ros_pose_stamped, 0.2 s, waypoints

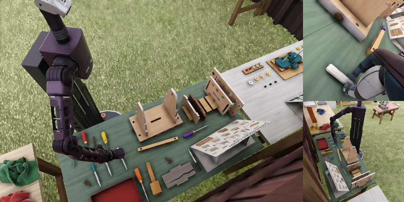R 305 -332 15, 2 2 -100, 83 56 3, 3, tips 13 28 104, 13 48 105, 6 37 53, -9 36 47, -18 35 43. Base. Camera 540 -626 1300, -6 49 -87, 99 14 1
pose: {position: {x: 0.3045, y: -0.3319, z: 0.0152}, orientation: {x: 0.470, y: 0.883, z: 0.013, w: 0.004}}
gripper: {position: 0.0025}
thumb: {thumb_x: 0.0129, thumb_y: 0.0278, thumb_z: 0.1041}
index: {index_x: 0.0134, index_y: 0.0483, index_z: 0.1052}
middle: {middle_x: 0.0057, middle_y: 0.0375, middle_z: 0.0528}
ring: {ring_x: -0.0088, ring_y: 0.0356, ring_z: 0.0471}
little: {little_x: -0.0182, little_y: 0.0346, little_z: 0.0430}
base: {forward: 0.0000, left: 0.0000, turn_left: 0.000}

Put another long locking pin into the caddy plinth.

pose: {position: {x: 0.3083, y: -0.3529, z: 0.0141}, orientation: {x: 0.472, y: 0.882, z: 0.012, w: 0.004}}
gripper: {position: 0.0000}
thumb: {thumb_x: 0.0139, thumb_y: 0.0379, thumb_z: 0.1011}
index: {index_x: 0.0153, index_y: 0.0384, index_z: 0.1018}
middle: {middle_x: 0.0057, middle_y: 0.0374, middle_z: 0.0527}
ring: {ring_x: -0.0090, ring_y: 0.0358, ring_z: 0.0468}
little: {little_x: -0.0179, little_y: 0.0346, little_z: 0.0429}
base: {forward: 0.0000, left: -0.0002, turn_left: 0.000}
